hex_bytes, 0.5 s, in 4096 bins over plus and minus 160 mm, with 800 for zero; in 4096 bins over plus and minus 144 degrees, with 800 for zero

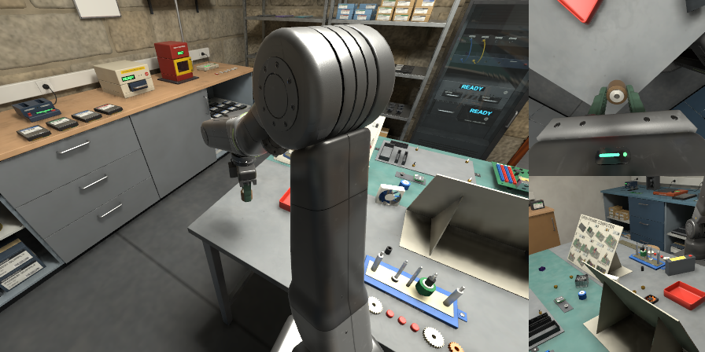R -55 469 529, 0 100 0, 22 0 -97, 35. Base. Camera 625, 0 61 80, 100 0 0

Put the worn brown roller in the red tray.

BD974C8147FF7FF764C5C800800800
